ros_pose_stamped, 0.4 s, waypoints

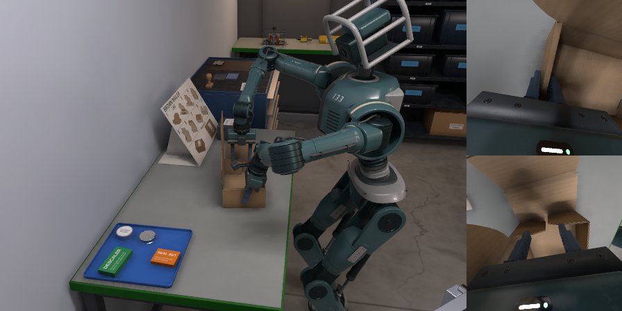R 436 -130 85, 2 -2 -100, -100 -1 -2, 56. L 427 98 40, 33 -3 -94, 1 -100 3, 17. Base. Camera 451 1285 863, 1 -88 -48, -100 -1 -1
right_pose: {position: {x: 0.4358, y: -0.1297, z: 0.0851}, orientation: {x: 0.712, y: -0.702, z: 0.014, w: 0.000}}
right_gripper: {position: 0.0559}
left_pose: {position: {x: 0.4266, y: 0.0976, z: 0.0397}, orientation: {x: 0.986, y: 0.006, z: 0.167, w: 0.015}}
left_gripper: {position: 0.0167}
base: {forward: 0.0000, left: 0.0000, turn_left: 0.000}

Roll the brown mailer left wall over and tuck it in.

right_pose: {position: {x: 0.4340, y: -0.1307, z: 0.0789}, orientation: {x: 0.712, y: -0.702, z: 0.017, w: 0.005}}
right_gripper: {position: 0.0563}
left_pose: {position: {x: 0.4274, y: 0.1095, z: 0.0299}, orientation: {x: 0.979, y: 0.001, z: 0.206, w: -0.011}}
left_gripper: {position: 0.0000}
base: {forward: 0.0000, left: 0.0002, turn_left: 0.000}
